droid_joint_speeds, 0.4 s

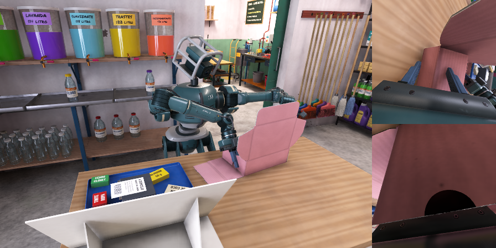R joints 115 8 -113 102 71 -65 96, 506 36 879, 61 6 -79, -10 99 0, 2. L joints 100 86 -89 119 102 -56 49, 455 296 939, 52 -45 -72, 11 -81 58, 63. Torso joints 255. Base. Camera 1210 -424 1429, -87 27 -40, 30 95 0

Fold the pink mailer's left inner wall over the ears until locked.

[0.01, 0.00, 0.01, 0.00, 0.01, 0.00, -0.01, 1.00, 0.29, -0.54, -0.14, 0.01, -0.58, -0.57, 0.50, 0.42, -0.004, 0.000, 0.000, 0.000]
